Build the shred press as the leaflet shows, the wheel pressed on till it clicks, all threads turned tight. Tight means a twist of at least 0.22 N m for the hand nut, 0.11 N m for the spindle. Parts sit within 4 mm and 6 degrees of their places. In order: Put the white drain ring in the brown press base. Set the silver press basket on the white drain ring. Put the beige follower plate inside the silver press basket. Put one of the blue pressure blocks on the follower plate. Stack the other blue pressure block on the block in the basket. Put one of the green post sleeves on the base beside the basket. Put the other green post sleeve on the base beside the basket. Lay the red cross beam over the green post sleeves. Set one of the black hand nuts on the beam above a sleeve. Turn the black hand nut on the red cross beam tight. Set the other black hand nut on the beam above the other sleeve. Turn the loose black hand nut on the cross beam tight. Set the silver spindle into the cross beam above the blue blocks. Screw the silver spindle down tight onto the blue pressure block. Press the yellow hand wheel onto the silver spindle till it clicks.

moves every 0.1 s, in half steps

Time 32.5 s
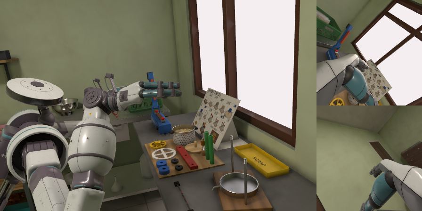C515 R503543452596518522527466410119t521486652i530630654m506630655e427626388 L461571599591517463463497407119t521513652i530370654m506370654e373639672

hold
R500496500 L500498500e504506493
R498490499e506498506 L500490500e514520477
R498482499e509494510 L499480497e522526461
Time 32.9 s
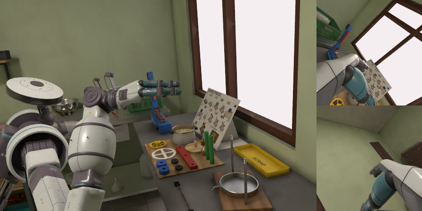C515 R502541452596518522527466410119t521486652i530630654m506630655e427626388 L461570599591517463463497407119t521513652i530370654m506370654e375641670

R499474497e509486510 L499472497e521520456
R499466497e508476507 L498464499e517510457
R498458499e508468507 L500458500e515500456
R499450502e508460507 L500450500501500498500e517490455
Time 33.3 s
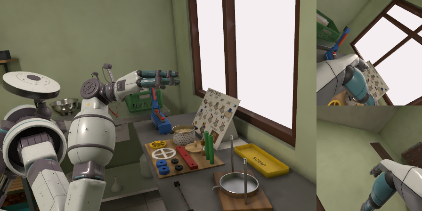C515 R502534452596518522527466410119t521486652i530630654m506630655e429621390 L460562599591517463463497407119t521513652i530370654m506370654e379642660

R500446500e511452506 L500444500e522484455
R500452500e507458504 L500450500e517482462
R500454500501500498500e505462504 L500456500e511478468
R500456500e505464504 L500458500e507476473
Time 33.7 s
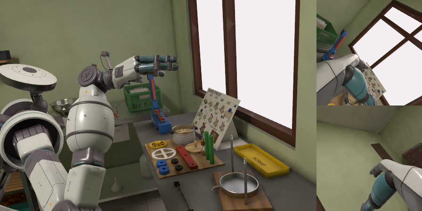C515 R502522452596517522527466410119t521486652i530630654m506630655e431611391 L460550599591517463463498407119t521513652i530370654m506370654e382638652

R500460500e503464503 L501460498e506476475
R498460499e503464503 L500458500e506476475
R500460500e504466506 L500458500e504474476
R500458500e504464506 L498456499e504472476
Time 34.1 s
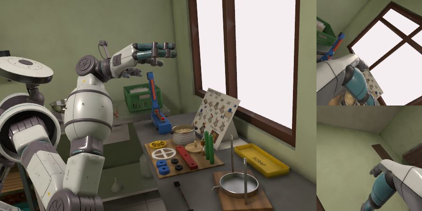C515 R502514451596517522527466410119t521486652i530630654m506630655e432603392 L460542599591517463463498407119t521513652i530370654m506370654e384633647

R500456500e504460506 L498456499e504470476
R498456499e504462506 L501456498e501470477
R498454499e504462506 L500454500e501468477
R498454499e504460506 L500454500e502468475
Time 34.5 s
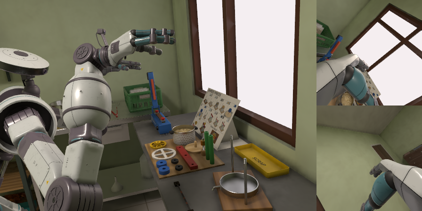C515 R502504451596517522527466410119t521486652i530630654m506630655e433595393 L460532599591517463463498407119t521513652i530370654m506370654e384626642

R498452499e504460506 L498452499501500498500e503468473
R498458499e504464508 L499456497e498470476
R498458499e504466508 L498456499e498468476
R498458499e503468510 L500458500e495468477
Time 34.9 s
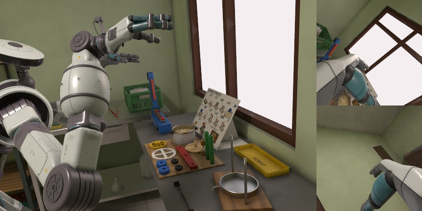C515 R501495451596517522527466410119t521486652i530630654m506630655e434586394 L460522599592516463463498407119t521513652i530370654m506370654e384619636

R499458497501500498500e504470512 L500458500e493468477
R501458498e504470512 L498458499e492468474
R500458500e506468515 L499456497e493466472
R498460499e505472516 L501458498e488468473
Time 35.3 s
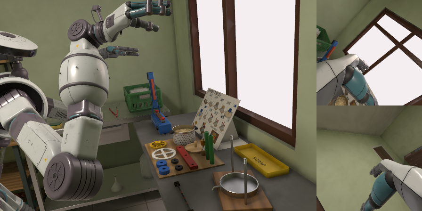C515 R501485451596516522526467409119t521486652i530630654m506630655e435579397 L460513598592516463463499407119t521513652i530370654m506370654e383611631

R498458499e506474519 L500458500e486468468
R500458500e507476523 L499460502e482470466
R500460500e511478531 L500460500e481470462
R501466503e510488539 L502466501e479474457
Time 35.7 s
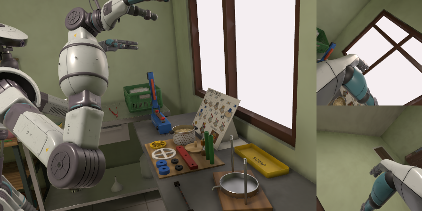C515 R501476451596516522526466410119t521486652i530630654m506630655e436574402 L460504598591516463463499407119t521513652i530370654m506370654e380604623

R505472504499500502500e507494542 L502474501e472480457
R507484504e504502544 L504486501e472488457
R507494504499500502500e509514547 L505498504499498502500e486500455
R509504505499500502500e515520543 L505506504e500508462
